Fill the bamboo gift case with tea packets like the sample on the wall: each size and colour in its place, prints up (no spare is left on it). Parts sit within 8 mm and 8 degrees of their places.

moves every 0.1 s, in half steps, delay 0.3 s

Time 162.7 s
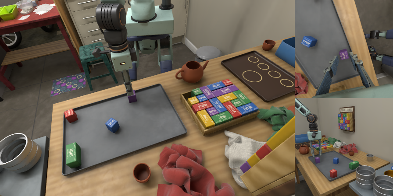C549 R471616367500600500479500598044e486489432

R500512500
R500504500500500500500
hold
hold
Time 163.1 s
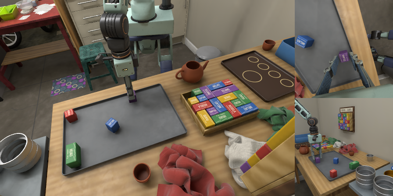C549 R472623367500600500478500598044e486491429

R500500500500500500487
hold
hold
hold
R500492500
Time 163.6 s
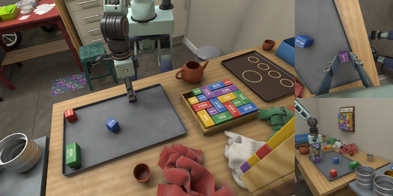C549 R472623367500600500478500597042e486491428

R500480500500500500496
R502460500
R502438500
R516428498
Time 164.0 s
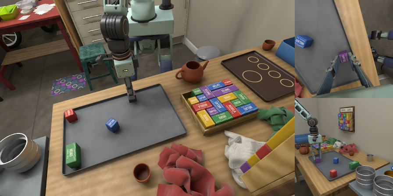C549 R472623367500600500478500597034e486491429

R542436495500498500500
R570452492500496500500
R588470492502496500500
R600484491502496500500
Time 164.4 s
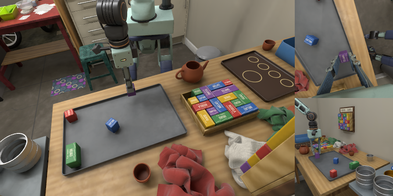C549 R473611367500600500478500598034e487486435

R604494490500494500500
R604500490500494500500
R602502491500496498500
R603504488500496498500
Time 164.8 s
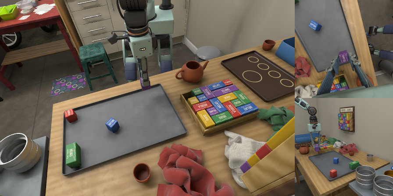C549 R491603365500600500475499597034e494484438

R603508488500494498500e532518484
R594512491e532520482
R578518493500496500500e532522484
R556522496e524518485
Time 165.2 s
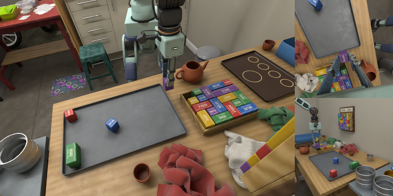C549 R513603363500600501472499596034e502487436

R528520497
R510514497
R502508500
hold
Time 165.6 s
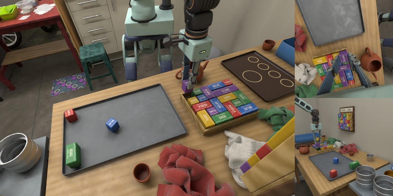C549 R530607361499600501469499595034e509491433

hold
hold
hold
R500508500
